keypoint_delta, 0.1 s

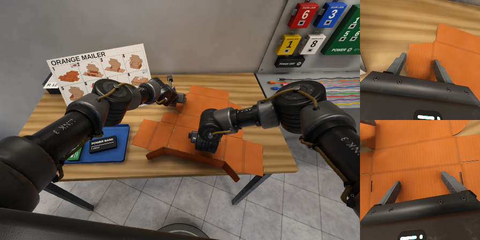R 109 680 430, 9 79 61, 99 0 -15, 103. L -10 677 667, 22 74 63, 96 -7 -26, 70. Base. Head 7 53. Camera 698, 0 79 61, 100 0 0

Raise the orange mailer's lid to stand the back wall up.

R503512503494501497503503496 L505506501498501500498500500 B500500500
